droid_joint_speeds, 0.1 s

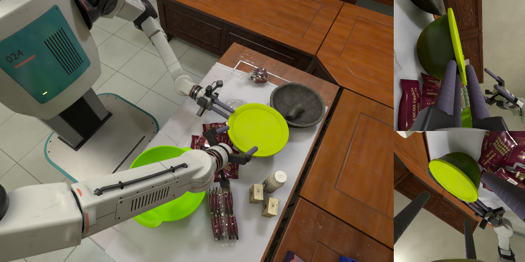R joints 105 13 50 89 -5 -14 19, 637 166 188, 15 76 -64, -8 -63 -77, 116. L joints 151 135 -12 118 102 -32 39, 547 320 111, 100 -7 0, 0 1 100, 24. Torso joints 442. Camera 692 -148 847, -26 39 -88, 84 55 -1

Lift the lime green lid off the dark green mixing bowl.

[0.00, 0.00, 0.00, 0.00, 0.00, 0.00, 0.00, 0.00, 0.03, 0.01, -0.01, -0.01, 0.01, 0.01, -0.02, 0.80, 0.000]
